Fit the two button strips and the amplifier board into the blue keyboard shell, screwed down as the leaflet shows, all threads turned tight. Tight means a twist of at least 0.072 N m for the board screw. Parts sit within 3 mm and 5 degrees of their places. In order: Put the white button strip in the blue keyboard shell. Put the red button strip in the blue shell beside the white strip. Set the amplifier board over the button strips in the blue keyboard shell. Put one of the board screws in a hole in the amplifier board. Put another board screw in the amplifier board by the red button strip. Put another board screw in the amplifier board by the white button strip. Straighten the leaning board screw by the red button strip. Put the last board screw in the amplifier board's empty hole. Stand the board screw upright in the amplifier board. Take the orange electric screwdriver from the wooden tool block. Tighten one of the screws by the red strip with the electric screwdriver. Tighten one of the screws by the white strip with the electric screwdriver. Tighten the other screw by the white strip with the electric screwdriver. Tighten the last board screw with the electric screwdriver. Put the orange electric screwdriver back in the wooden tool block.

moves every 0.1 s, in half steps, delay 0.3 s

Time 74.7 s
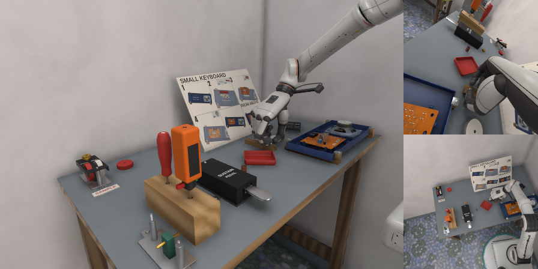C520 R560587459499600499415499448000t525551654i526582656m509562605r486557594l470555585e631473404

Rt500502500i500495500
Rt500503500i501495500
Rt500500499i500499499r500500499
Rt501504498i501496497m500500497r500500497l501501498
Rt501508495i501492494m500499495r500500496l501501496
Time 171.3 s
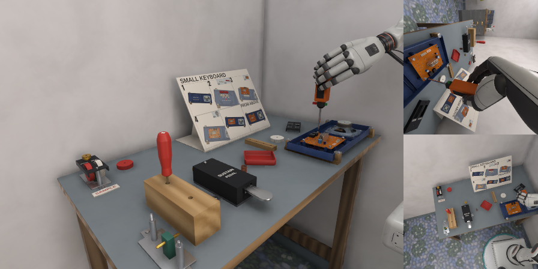C520 R612536475443559557430503428036t522537677i530594678m506594678r483593673l461599655e654460368

R500512498
R500510498
R502510498
R502514500
R502514500
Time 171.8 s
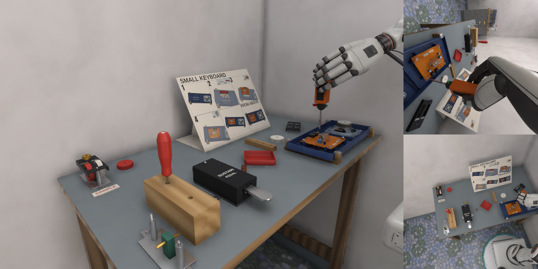C520 R612538475444560557430504428036t521537676i530594678m506594678r483594673l461599655e654460369

hold
hold
hold
hold
hold
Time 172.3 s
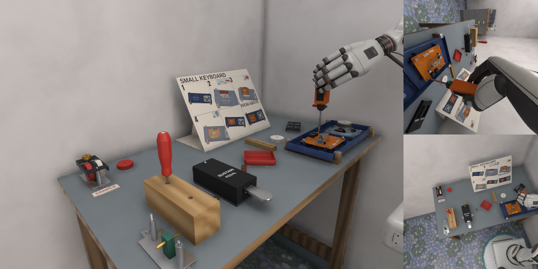C520 R612538475443559557430503428036t520537676i530594678m506594677r482593672l461599655e654460369

hold
hold
R502500500
R502490502
R502482502
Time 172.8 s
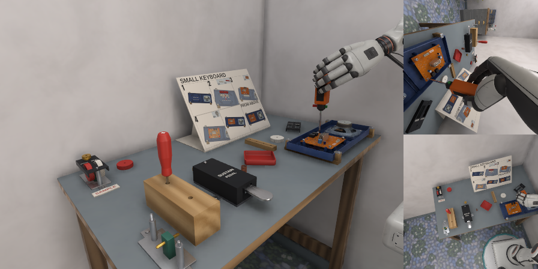C520 R612538475443559557430503428036t520537676i530594678m506594677r482593672l461599655e654460369

R500476500
R500484498
hold
hold
hold
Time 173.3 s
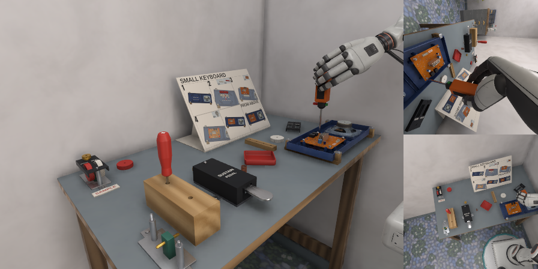C520 R612535475444560557430504428036t520536676i530593678m506594677r483593673l461599655e654460368

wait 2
R500498498498502498500
R500500498
R500502498
R502506498
R502510498
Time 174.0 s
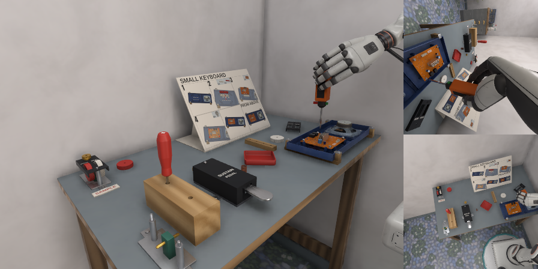C520 R612535475445561557430504429036t520536676i530593678m506594677r483593673l461599655e654460367

R502512498
R500512498
R500510500
R500510500
R502506498
